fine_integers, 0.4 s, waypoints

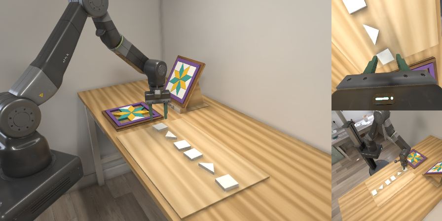R 570 -226 84, 0 0 -100, -53 85 0, 54. Base. Camera -387 -709 584, 83 39 -40, 41 -91 -4
56972,-22554,8437,-8725,30154,32,5379,0,0,0

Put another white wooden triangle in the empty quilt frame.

53299,-28892,6023,-13647,28303,8,5379,-12,1,0
